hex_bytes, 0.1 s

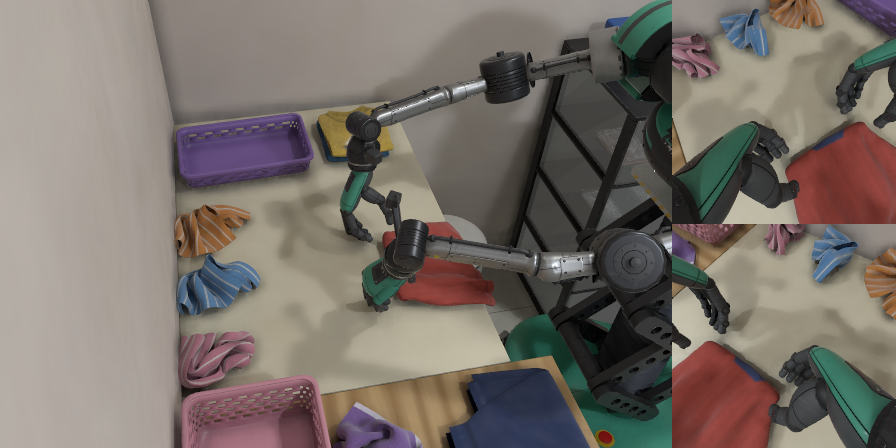R 90 962 985, 59 79 -19, -79 51 -34, 41, tips 15 19 124, 21 75 125, 4 75 126, -13 76 122, -28 78 110. L 118 955 823, 46 80 39, 87 -49 -1, 41, tips 15 -19 124, 21 -75 126, 4 -75 125, -13 -76 122, -28 -78 110. Base. Camera 1772, 0 69 72, 100 0 0

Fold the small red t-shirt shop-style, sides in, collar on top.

8127DD7C27947F37EA85080080080080080080080081280080081280080080080081282A7C585A7F081C8488008118008008008008007EE8008007EE8008007ED800800800800
